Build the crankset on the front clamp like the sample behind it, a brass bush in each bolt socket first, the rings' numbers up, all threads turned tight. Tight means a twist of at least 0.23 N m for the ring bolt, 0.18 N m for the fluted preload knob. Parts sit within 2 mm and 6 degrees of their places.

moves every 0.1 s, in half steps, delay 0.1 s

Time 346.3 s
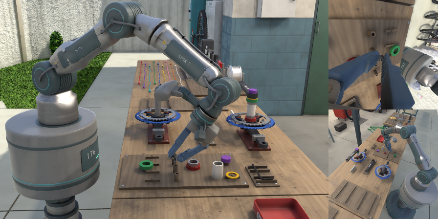C519 R502620484446582518422443525013e466522519

R478486592501510502500
R472482620501514502500
R467480635501516502500
R468480637503516501500
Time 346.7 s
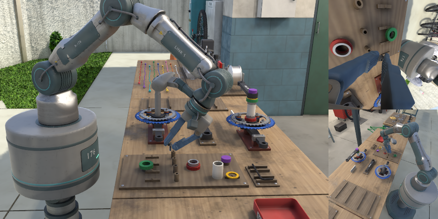C519 R499618498446582521424442529012e463512527

R468480637503516501500
R469480639503518503500
R469480639503518503500
R468480637503516503500
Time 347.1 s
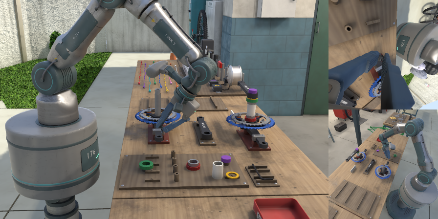C519 R492614530448581527429442539012e457500540

R467480635505516502500
R470482630504516500500
R473486613503514501500
R480492593503512501500
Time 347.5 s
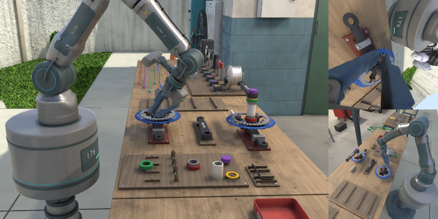C519 R486610554450580533434440545012e450493552

R487506557
R494516526503504501500
R497514508
hold
